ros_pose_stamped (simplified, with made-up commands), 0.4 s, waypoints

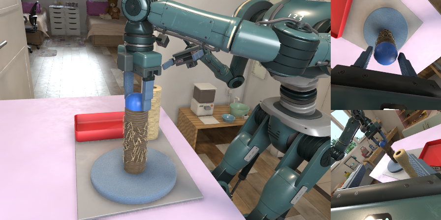R 377 -143 248, 69 72 -7, 63 -64 -44, 110. L 591 124 227, 0 0 -100, -34 94 0, 65. Base. Camera 734 688 466, -33 -85 -41, -94 33 8
right_pose: {position: {x: 0.3769, y: -0.1432, z: 0.2485}, orientation: {x: -0.720, y: -0.128, z: -0.552, w: 0.402}}
right_gripper: {position: 0.1100}
left_pose: {position: {x: 0.5909, y: 0.1244, z: 0.2271}, orientation: {x: 0.172, y: -0.985, z: 0.000, w: 0.002}}
left_gripper: {position: 0.0648}
base: {forward: 0.0000, left: 0.0000, turn_left: 0.000}

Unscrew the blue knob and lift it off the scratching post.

right_pose: {position: {x: 0.3769, y: -0.1431, z: 0.2485}, orientation: {x: -0.720, y: -0.128, z: -0.552, w: 0.402}}
left_pose: {position: {x: 0.5910, y: 0.1244, z: 0.2269}, orientation: {x: -0.108, y: -0.994, z: -0.001, w: 0.001}}
